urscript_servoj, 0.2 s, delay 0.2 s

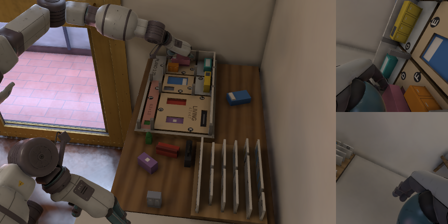R joints 123 43 -76 127 62 -98 81, 651 -74 250, 0 -1 -100, 100 -5 0, 119, tips 21 -14 152, 30 130 154, 6 130 155. L joints 138 99 -118 87 47 -46 9, 546 938 47, -14 56 -82, -98 -21 3, 58, tips 23 -5 154, 21 -112 155, 9 -56 78. Torso joints 359. Base. Camera 947 -425 1042, -23 68 -70, 95 33 0
servoj([2.1529, 0.7574, -1.3297, 2.2151, 1.0784, -1.7032, 1.4152]) # right
rq_move(0) # right
set_thumb([0.021, -0.014, 0.152]) # right
set_index([0.030, 0.130, 0.154]) # right
set_middle([0.006, 0.130, 0.155]) # right
servoj([2.4172, 1.7361, -2.0535, 1.5260, 0.8219, -0.7946, 0.1558]) # left
rq_move(131) # left
set_thumb([0.023, -0.005, 0.154]) # left
set_index([0.021, -0.112, 0.155]) # left
set_middle([0.009, -0.056, 0.078]) # left
set_torso([0.359])
set_base([0.000, 0.000, 0.0000])

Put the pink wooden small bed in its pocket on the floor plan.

servoj([2.4029, 1.7419, -2.0666, 1.5338, 0.7837, -0.7611, 0.1726]) # left
rq_move(164) # left
set_thumb([0.023, -0.027, 0.153]) # left
set_index([0.023, -0.090, 0.155]) # left
set_base([0.000, 0.000, -0.0002])
